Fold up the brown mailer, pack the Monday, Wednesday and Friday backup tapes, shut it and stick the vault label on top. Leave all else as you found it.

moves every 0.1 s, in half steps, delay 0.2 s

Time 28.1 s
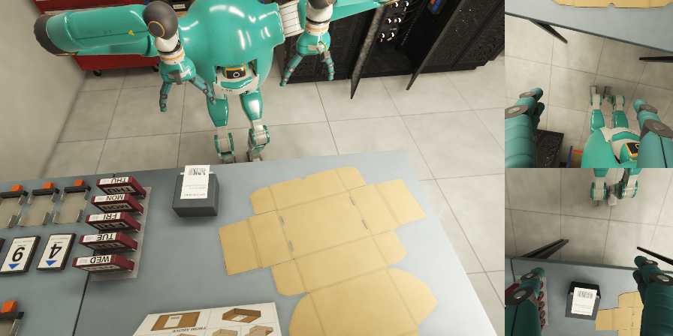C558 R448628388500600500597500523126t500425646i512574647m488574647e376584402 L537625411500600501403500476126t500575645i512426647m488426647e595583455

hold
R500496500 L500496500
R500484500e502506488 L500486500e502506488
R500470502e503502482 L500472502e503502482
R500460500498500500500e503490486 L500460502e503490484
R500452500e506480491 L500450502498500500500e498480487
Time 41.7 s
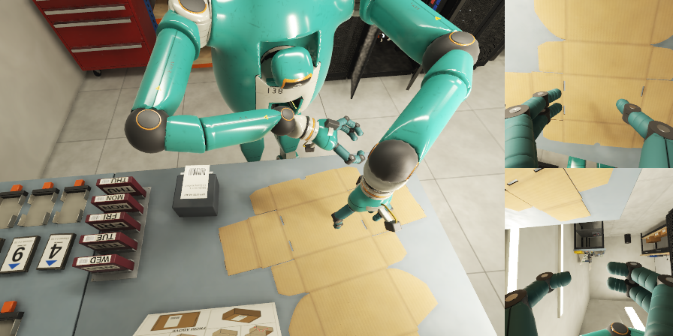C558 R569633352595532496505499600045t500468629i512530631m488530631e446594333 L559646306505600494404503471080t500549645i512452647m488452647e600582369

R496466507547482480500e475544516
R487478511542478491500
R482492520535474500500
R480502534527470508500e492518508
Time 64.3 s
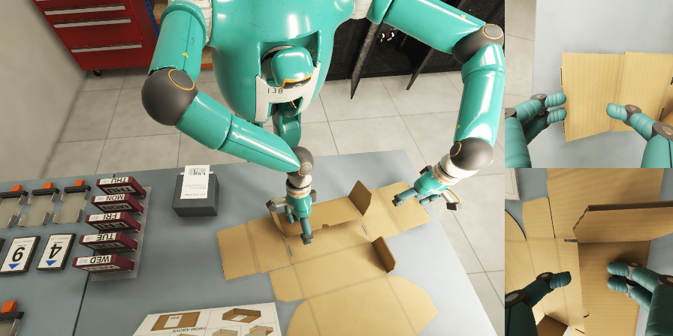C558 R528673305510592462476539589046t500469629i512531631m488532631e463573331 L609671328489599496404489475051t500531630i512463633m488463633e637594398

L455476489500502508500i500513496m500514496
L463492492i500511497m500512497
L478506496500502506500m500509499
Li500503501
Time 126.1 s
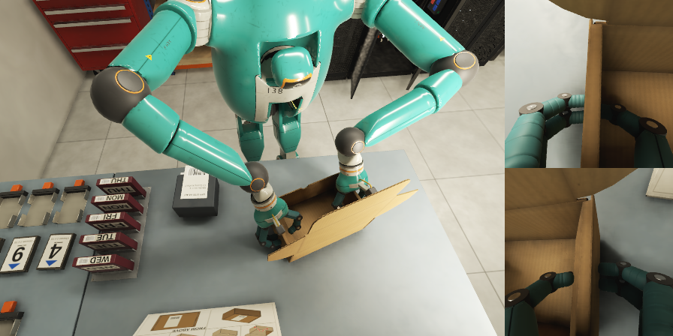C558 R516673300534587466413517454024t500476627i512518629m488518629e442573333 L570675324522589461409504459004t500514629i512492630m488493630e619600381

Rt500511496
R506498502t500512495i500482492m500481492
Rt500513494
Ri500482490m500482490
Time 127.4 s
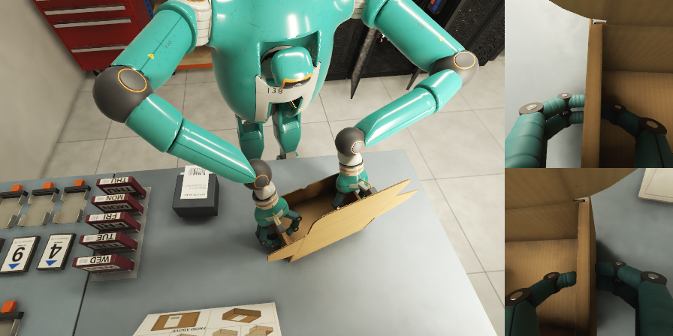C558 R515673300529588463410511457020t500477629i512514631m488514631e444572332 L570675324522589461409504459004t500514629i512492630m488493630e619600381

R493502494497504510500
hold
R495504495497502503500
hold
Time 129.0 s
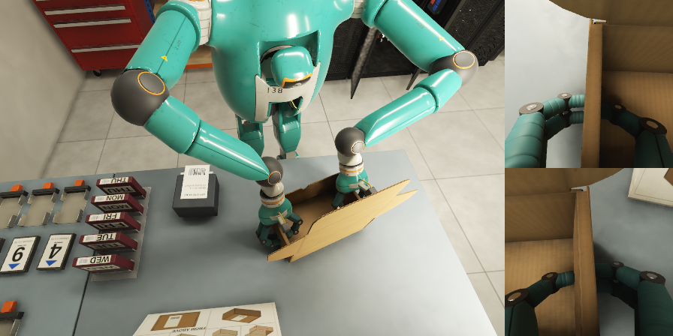C558 R514675299516589456407498463019t500474630i512511627m488511627e451573331 L570675324522589461409504459004t500514629i512492630m488493630e618600381

hold
R498528499
hold
hold
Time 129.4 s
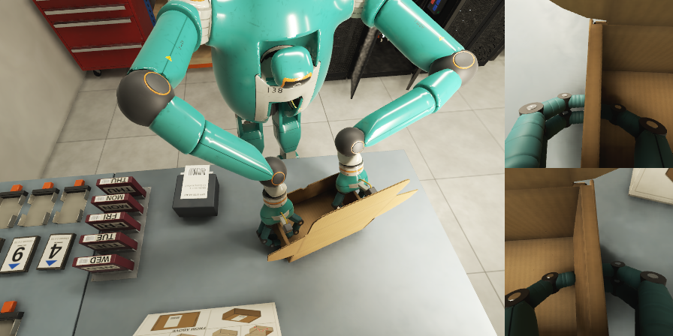C558 R515676299513589457407496464020t500475629i512513629m488513629e453574331 L570675324522589461409504459004t500514629i512492630m488493630e618600381

R498534499495502503500t500504498
R498538499495504505500
R496538499495502503500
hold
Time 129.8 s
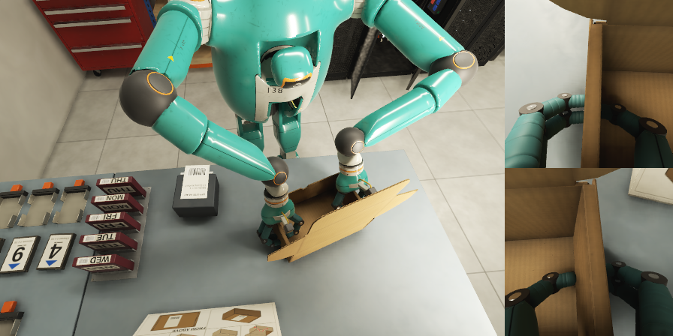C558 R515677299511589457407494465021t500476628i512514629m488514629e455574331 L570675324522589461409504459004t500514629i512492630m488493630e618600381

hold
R494530498496500499500
R494536498495500503500
R494536498
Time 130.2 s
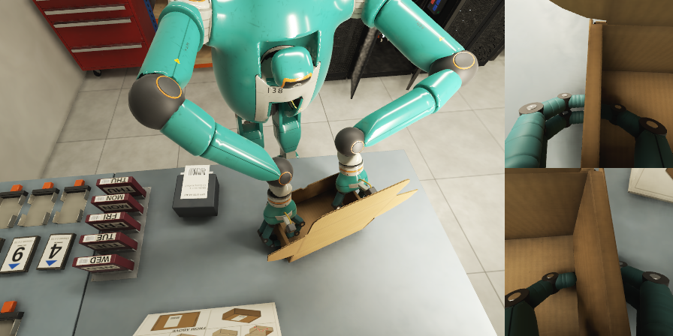C558 R515678300507589455406491466022t500476628i512515630m488515630e457575331 L570675324522589461409504459004t500514629i512492630m488493630e618600381

hold
hold
R494538498495502503500
R496542499495504505500
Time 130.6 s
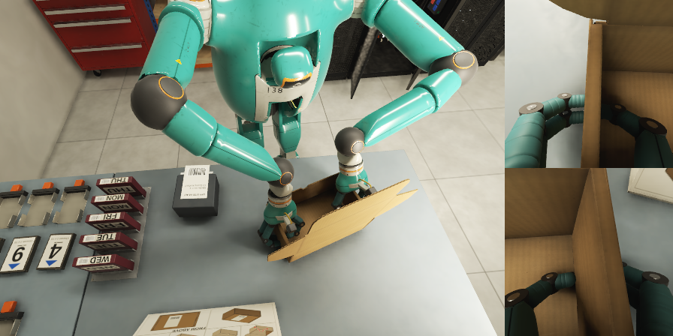C558 R515679299506589455406489466023t500475628i512515630m488515630e458576331 L570675324522589461409504459004t500514629i512492630m488493630e618600381

hold
hold
hold
R494542498
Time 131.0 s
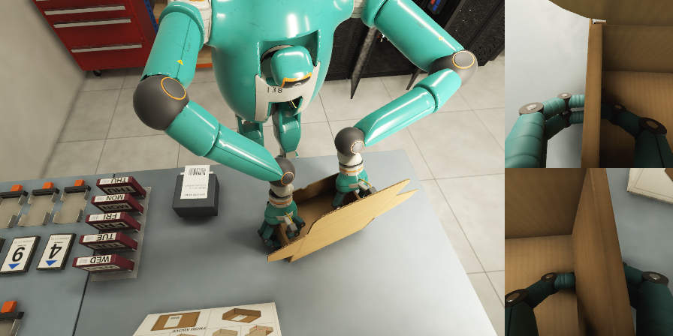C558 R515679299505589454406488467023t500475627i512515630m488515630e458576331 L570675324522589461409504459004t500514629i512492630m488493630e618600381

R494544498
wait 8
R496526499t500502500i500497499m500497499
R496508499t500500499i500499500m500499500
R498490499496500501500t500499500i500501500m500501500
R500474500497498497500t500497500i500503500m500503500e493476504
R504466499502492486500t500496501i500505500m500505500
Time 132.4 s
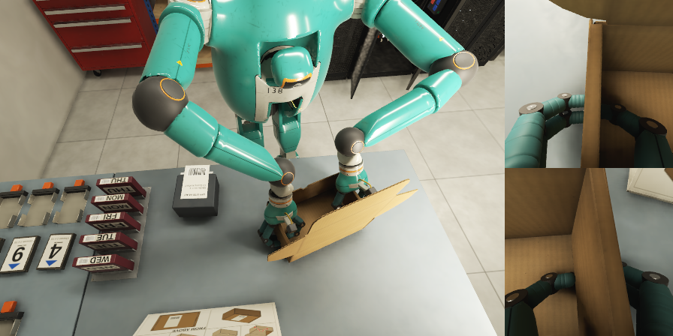C558 R515679299504589454406488468023t500475627i512515630m488515630e458576331 L570675324522589461409504459004t500514629i512492630m488493630e619600381

R502474501509486476500t500492502i500511500m500511500
R499488502513482468500t500493503i500511499m500511499
R499498502514482466500t500494503i500509499
R501508502510488478500i500504500m500504500
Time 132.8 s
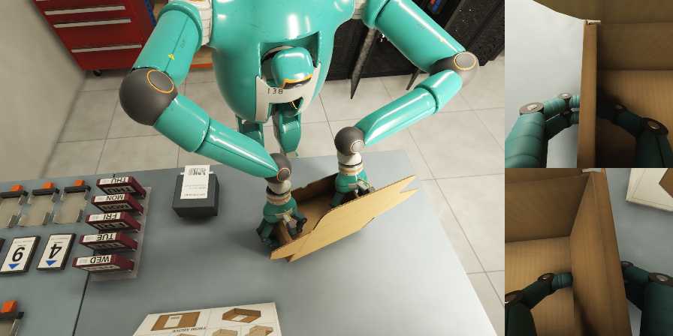C558 R516673299513589456407496464036t500470628i512523631m488523631e453572331 L569675324521589460409503460004t500515629i512493630m488494630e618600381

Rm500500501
Rt500501501i500499501
Rt500502499i500499500m500499500
Rt500503499i500499500
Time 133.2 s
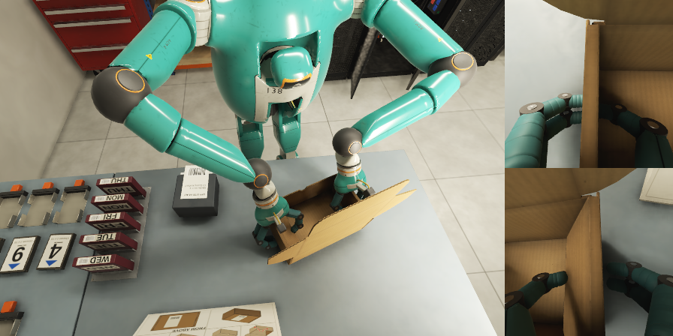C558 R516672300531588463411513456050t500464631i512530630m488530630e443572333 L569675323523589461409505459004t500515629i512493630m488494630e617600381

hold
R500506500
Rt500502499
R500508500t500502499
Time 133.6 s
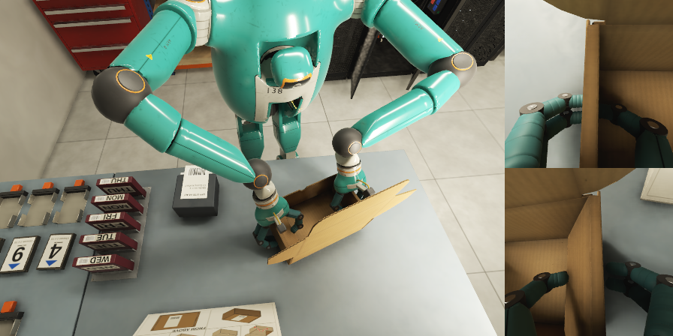C558 R516672300531588463411513456047t500465630i512529631m488529631e443572333 L569675323523589461409505459004t500515629i512493630m488494630e617600380

R499510502
R501508502t500502500
hold
Rt500501501
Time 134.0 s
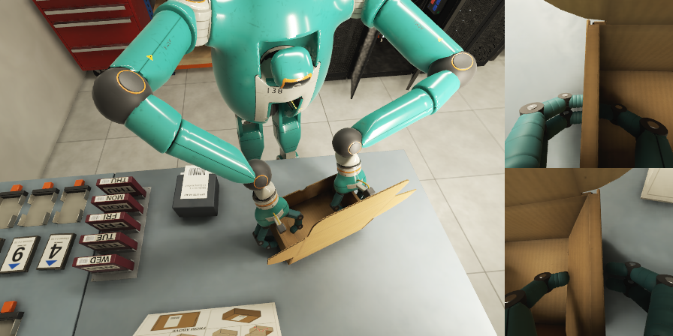C558 R516673300531588463411513456046t500466629i512529631m488529631e443573333 L569675323523589461409505459004t500515629i512493630m488494630e617600380

hold
Rt500500501i500495500m500495500
Rt500499500
Ri500495500m500495500
Ri500495500m500495500
Ri500498500m500500501
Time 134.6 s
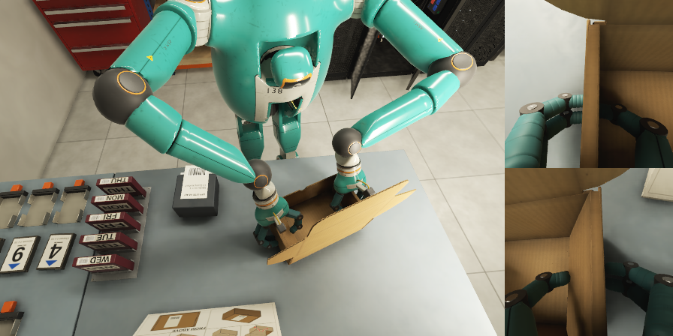C558 R516673300531588464411513456042t500467630i512526630m488526631e443573333 L569675323523589461409505458004t500514629i512493630m488494630e617600380

Rt500507498i500496498m500496498
Rt500514495i500491496m500491496
Rt500520492i500486493m500485493
Rt500515494
Rt500511496i500485494m500484494
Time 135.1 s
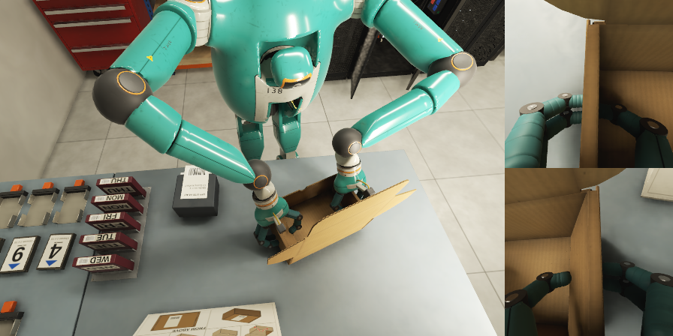C558 R516673300531588463411513456034t500471629i512522630m488523630e443573333 L569675323523589461409505458004t500514629i512493630m488494630e617600380

Rt500508498i500485495m500485494
Rt500509498m500484494
Rt500510497i500483493m500483492
R509502505501498498500t500510496m500483491
